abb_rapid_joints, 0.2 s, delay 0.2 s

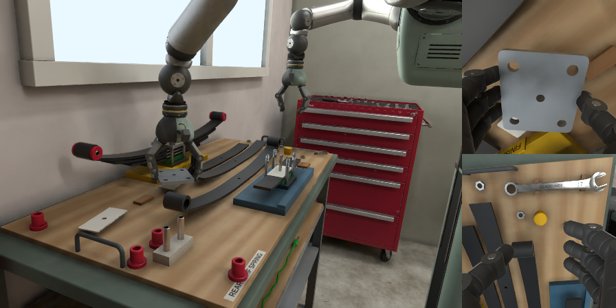R joints 115 55 -122 118 -74 7 -31, 459 -303 189, -1 -1 -100, -100 0 1, 54, tips 0 -37 145, 23 35 146, 0 35 147, -23 35 147. L joints 96 33 -126 77 -59 11 2, 602 280 68, 0 0 -100, 70 71 0, 77, tips 0 49 145, 23 -46 147, 0 -46 146, -23 -45 147. Torso joints 806. Base. Camera 150 967 343, 39 -89 -26, -91 -41 5
T_ROB_R: MoveAbsJ [114.7,55.4,-122.5,117.6,-73.7,6.9,-30.9], vmax, fine, tool0;
T_ROB_R: g_MoveTo 53.7;
T_ROB_R: Set_thumb [0.0,-36.7,144.7];
T_ROB_R: Set_index [23.0,34.6,146.5];
T_ROB_R: Set_middle [0.0,34.7,146.6];
T_ROB_R: Set_ring [-23.0,35.0,146.9];
T_ROB_L: MoveAbsJ [96.0,32.5,-125.9,77.3,-58.9,11.5,1.7], vmax, fine, tool0;
T_ROB_L: g_MoveTo 77.3;
T_ROB_L: Set_thumb [0.0,49.5,144.7];
T_ROB_L: Set_index [23.0,-45.6,146.7];
T_ROB_L: Set_middle [0.0,-45.6,146.5];
T_ROB_L: Set_ring [-23.0,-45.4,146.6];
Set_torso [806.4];
Set_base [0.0,0.0,0.0];

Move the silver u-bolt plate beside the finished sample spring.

T_ROB_R: MoveAbsJ [114.5,55.5,-122.1,117.7,-74.0,6.8,-31.0], vmax, fine, tool0;
T_ROB_R: g_MoveTo 54.1;
T_ROB_R: Set_thumb [0.0,-36.4,144.8];
T_ROB_R: Set_index [23.0,35.7,146.5];
T_ROB_R: Set_middle [0.0,35.5,146.7];
T_ROB_L: MoveAbsJ [91.1,32.4,-123.7,61.2,-60.8,15.5,-12.9], vmax, fine, tool0;
T_ROB_L: g_MoveTo 62.8;
T_ROB_L: Set_thumb [0.0,6.8,134.1];
T_ROB_L: Set_index [23.0,-20.9,143.7];
T_ROB_L: Set_middle [0.0,-20.8,143.5];
T_ROB_L: Set_ring [-23.0,-20.7,142.7];
Set_base [0.0,-0.1,0.0];
